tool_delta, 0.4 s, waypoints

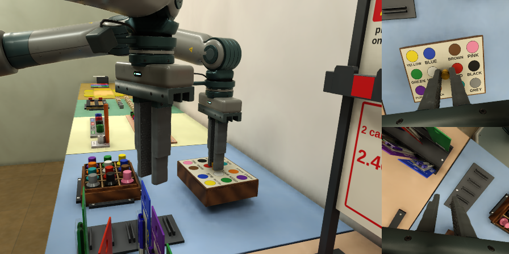R -55 185 430, 0 100 0, -69 0 72, 26. L 68 265 679, 0 100 0, -39 0 92, 18. Base. Camera 353, 1 25 97, 100 -3 0

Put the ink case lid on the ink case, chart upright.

R500500500500500500500 L544524458499501422482 B500500500
